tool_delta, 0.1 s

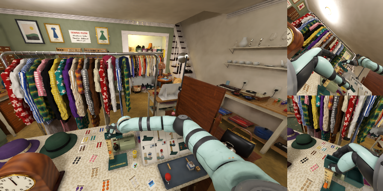R -225 492 465, -55 82 -17, -26 2 96, 13, tips 12 26 104, 19 52 105, 5 52 105. L -311 512 139, 78 -17 61, 63 30 -72, 81, tips 13 10 103, 18 -89 104, 3 -89 105. Base. Camera 779, 0 41 91, 100 -1 0

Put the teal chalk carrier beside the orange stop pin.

R499499502497498499487t502518493i499491497m500491496 L500500500500500500500 B500500500
